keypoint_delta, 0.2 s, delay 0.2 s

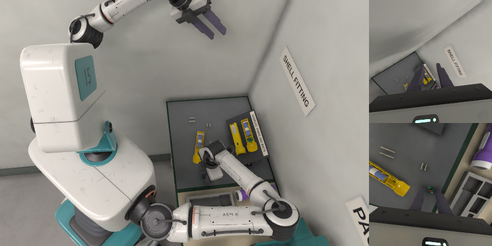R 147 1026 372, 0 100 -1, 34 0 -94, 34. L 143 551 722, 70 71 9, 70 -65 -30, 40. Base. Camera 1043, 5 85 53, 100 -5 0

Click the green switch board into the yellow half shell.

R500500500512500467489500531 L500500500 B500500500
